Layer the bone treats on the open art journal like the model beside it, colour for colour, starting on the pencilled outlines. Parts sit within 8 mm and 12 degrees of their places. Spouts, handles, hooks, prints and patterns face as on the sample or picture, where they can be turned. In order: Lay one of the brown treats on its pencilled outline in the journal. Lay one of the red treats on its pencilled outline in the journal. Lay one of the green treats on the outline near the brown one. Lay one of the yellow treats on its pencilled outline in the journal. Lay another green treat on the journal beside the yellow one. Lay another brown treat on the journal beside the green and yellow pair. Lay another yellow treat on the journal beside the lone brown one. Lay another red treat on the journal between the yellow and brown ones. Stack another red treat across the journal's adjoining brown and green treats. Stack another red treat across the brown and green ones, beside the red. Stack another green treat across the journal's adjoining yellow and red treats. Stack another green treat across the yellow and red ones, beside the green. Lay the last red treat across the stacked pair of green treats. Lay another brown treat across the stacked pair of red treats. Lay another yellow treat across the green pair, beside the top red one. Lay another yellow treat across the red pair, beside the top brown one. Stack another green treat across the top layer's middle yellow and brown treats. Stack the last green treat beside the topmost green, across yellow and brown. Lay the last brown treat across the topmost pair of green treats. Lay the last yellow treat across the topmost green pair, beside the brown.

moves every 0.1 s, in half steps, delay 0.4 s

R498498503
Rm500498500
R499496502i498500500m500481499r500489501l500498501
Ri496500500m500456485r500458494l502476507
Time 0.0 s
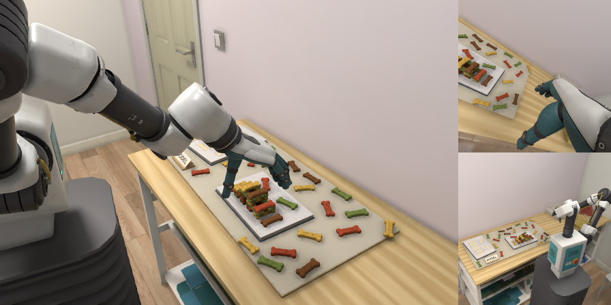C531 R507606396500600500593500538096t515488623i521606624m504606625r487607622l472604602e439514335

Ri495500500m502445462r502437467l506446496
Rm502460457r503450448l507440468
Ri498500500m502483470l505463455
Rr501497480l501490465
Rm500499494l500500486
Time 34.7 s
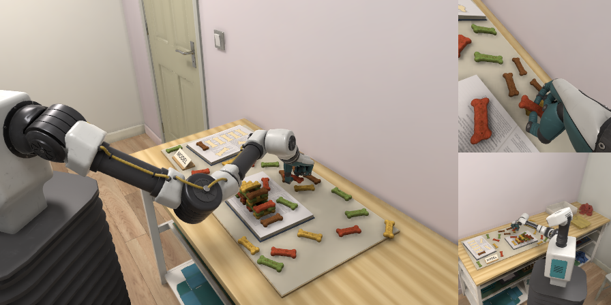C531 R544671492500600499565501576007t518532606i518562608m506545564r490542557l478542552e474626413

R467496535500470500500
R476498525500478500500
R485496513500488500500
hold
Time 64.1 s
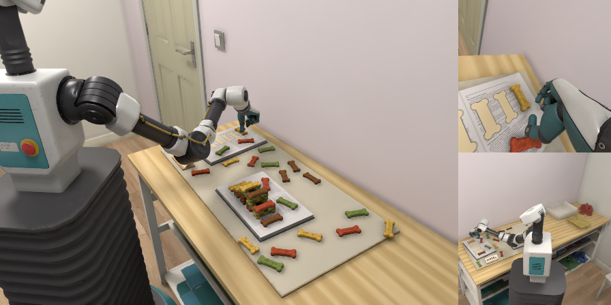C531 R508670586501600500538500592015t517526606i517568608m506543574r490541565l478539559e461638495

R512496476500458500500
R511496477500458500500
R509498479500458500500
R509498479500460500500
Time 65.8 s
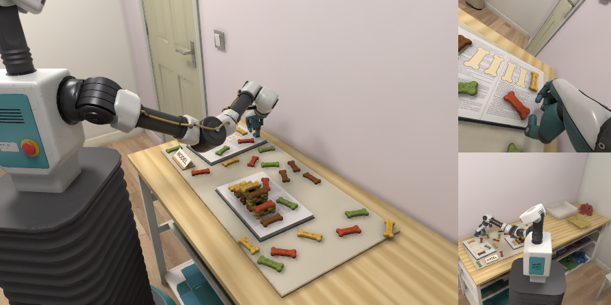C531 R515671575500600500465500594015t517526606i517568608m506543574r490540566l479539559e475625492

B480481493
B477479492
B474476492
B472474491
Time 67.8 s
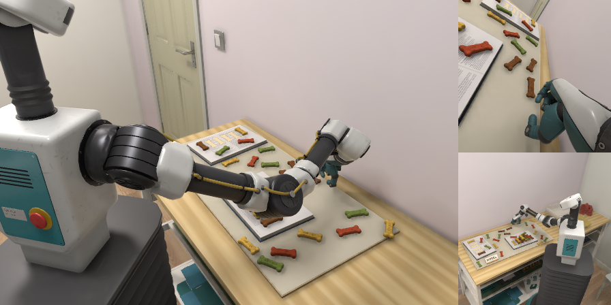C531 R572671486500600500479500598015t517526606i517568608m506543574r490540566l479539559e520625412

B483483494
B486486495
B489490496
B493493498
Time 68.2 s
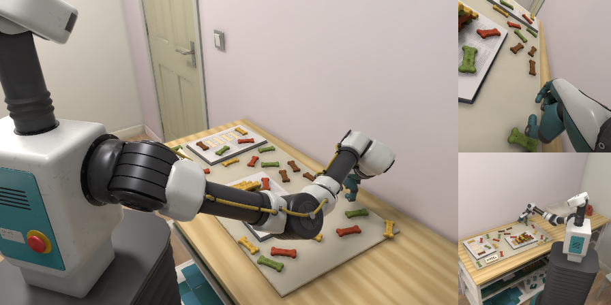C531 R581671468500600500481500598015t517526606i517568608m506543574r490540566l479539559e527625394

B496496499
hold
hold
hold
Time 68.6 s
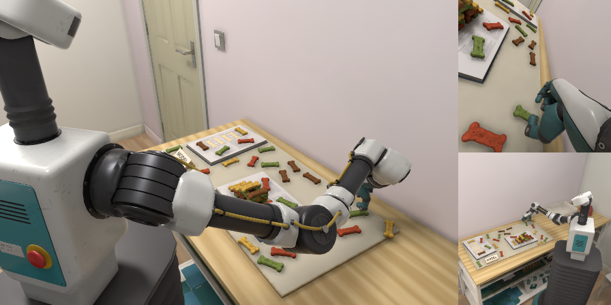C531 R586671458500600500483500598015t517526606i517568608m506543574r490540566l479539559e531625385

R501508499
R504520498
R506532500
R504538501
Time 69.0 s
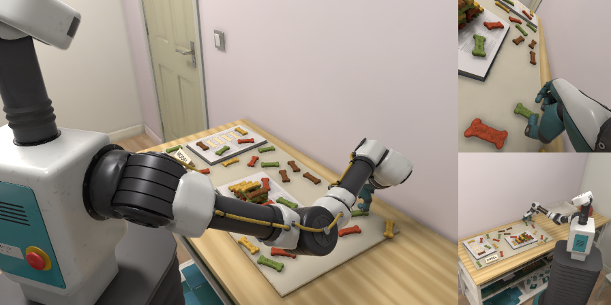C531 R587671458500600500483500598015t517526606i517568608m506543574r490540566l479539559e532625383

R501538501
R499530499499498499500
R497520497
R496510499
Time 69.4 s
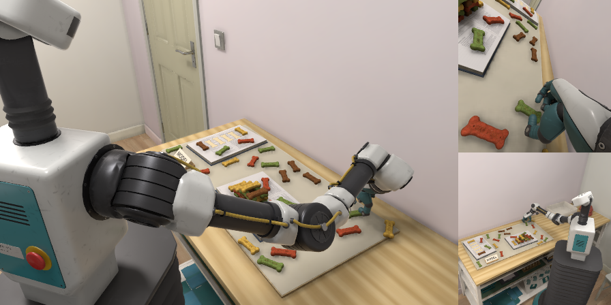C531 R588676458500600500483500598015t517526606i517568608m506543574r490540566l479539559e531624386

R496504499
hold
hold
Rt501505500i500496501
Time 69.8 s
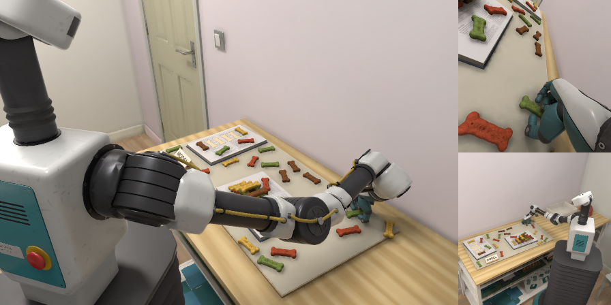C531 R588682458500600500482500598014t517526606i517568607m506543574r490540566l479539559e530624390

hold
hold
Ri500496501
Ri500496501
R497502492t500502500
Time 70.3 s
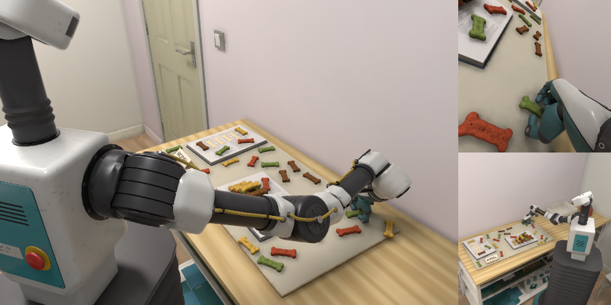C531 R588682458500600500482500598013t517527606i517567607m506543574r490540566l479539559e530623391

Rt500499500i500499500
Rt500501499i501497499m500500498r500500498l500500498
Rm500500497r500500497
Rt500503499i500496499m500500497l501500497
Rt500502499i500496499m500500497r500500497
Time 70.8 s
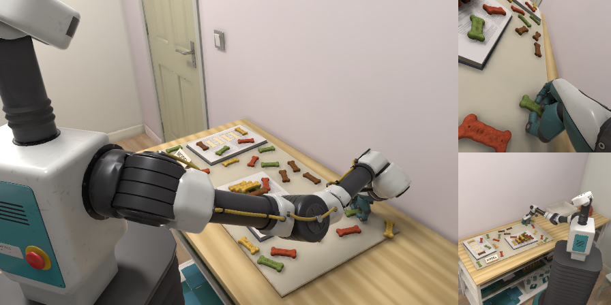C531 R588682459500600500482500598008t518531606i518564608m506543574r490540566l479539559e530623391

Rm500500497r500500497l501500498
Rm500500497l500500498
Rm500500497r500500497l500500498
Rm500500497l500501498
R497496492m500501498r500501498
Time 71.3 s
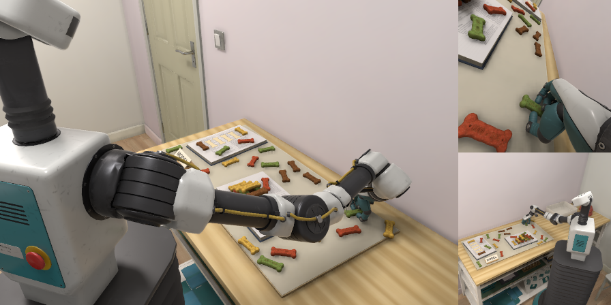C531 R588682459500600500482500598007t518532606i518564607m507543570r490540563l479539556e530623391

R496492493m500501498l500501499
R496488496r500501499l500501499
R490480504500504500500t500502500i500496500r500501499
R482472513500510500500r500501499
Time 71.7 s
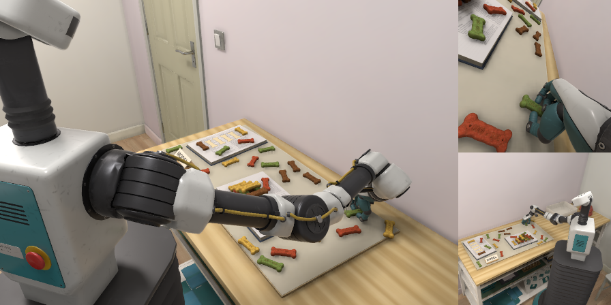C531 R588682459500600500482500598007t518532605i518564607m507543566r490540559l479540554e530623391

R467470526500516500500t501503500i501496499r500502499
R452468542500522500500t501504499i501496498
R438472554500528500500
R430472565500534500500
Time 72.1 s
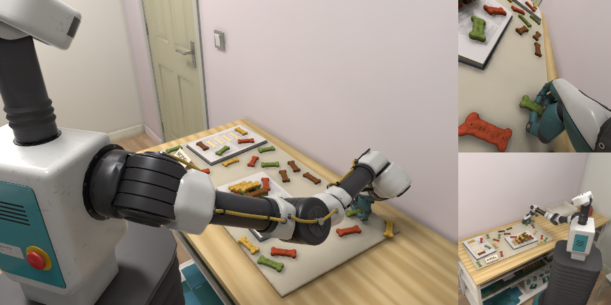C531 R588681458500600500483500598007t518532606i518563607m507544564r490541558l478541553e530624390

R423476573501538499500
R419476577501540499500
R416480577500540500500
R414482579500542500500
